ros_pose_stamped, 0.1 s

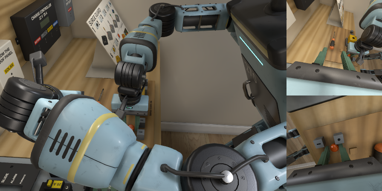R 503 43 36, 0 -1 -100, 100 -4 0, 30. L 647 133 223, -4 -80 -60, -100 4 1, 46. Base. Camera 468 561 578, -1 -79 -62, -100 -1 2
right_pose: {position: {x: 0.5028, y: 0.0431, z: 0.0363}, orientation: {x: 0.723, y: 0.691, z: -0.005, w: 0.004}}
right_gripper: {position: 0.0304}
left_pose: {position: {x: 0.6469, y: 0.1325, z: 0.2227}, orientation: {x: 0.619, y: -0.644, z: 0.308, w: 0.327}}
left_gripper: {position: 0.0463}
base: {forward: 0.0000, left: 0.0000, turn_left: 0.000}

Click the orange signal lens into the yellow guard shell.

right_pose: {position: {x: 0.5027, y: 0.0432, z: 0.0365}, orientation: {x: 0.723, y: 0.691, z: -0.004, w: 0.004}}
right_gripper: {position: 0.0000}
base: {forward: -0.0001, left: -0.0001, turn_left: 0.000}
